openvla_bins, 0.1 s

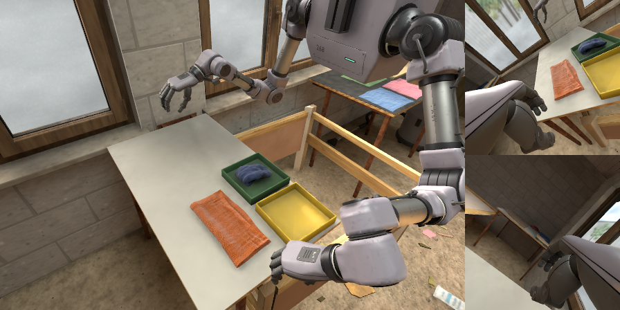R -217 -173 973, -36 84 41, -73 2 -68, 36, tips 15 21 124, 23 72 125, 5 72 125, -13 73 121, -33 73 110. L 144 267 596, -3 76 65, 83 38 -42, 40, tips 15 -20 124, 23 -74 125, 5 -75 125, -13 -74 122, -34 -75 109. Base. Camera 759, 0 -78 -63

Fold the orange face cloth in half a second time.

128 128 128 128 128 128 95 128 128 128 128 128 128 128 128 128 128 128 128 128 128 128 128 128 128 128 128 128 104 128 128 128 128 128 128 128 128 128 128 128 128 128 128 128 119 128 117
